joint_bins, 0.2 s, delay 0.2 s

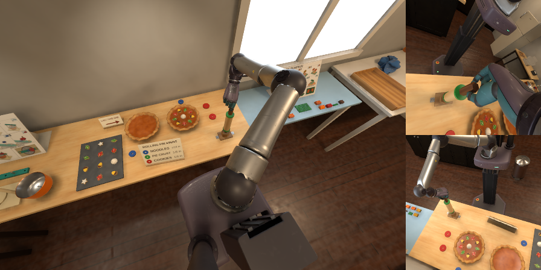R joints 55 70 52 63 145 -102 29, 478 -250 318, 0 0 -100, -81 59 0, 9, tips 15 30 124, 15 64 125, 7 45 62, -10 42 56, -22 42 51. Torso joints 932. Base. Camera 6 125 982, 47 -20 -86, -39 -92 0

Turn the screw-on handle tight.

163 141 164 154 113 167 205 0 128 128 128 128 128 128 128 128 128 128 128 128 128 128 128 128 128 128 128
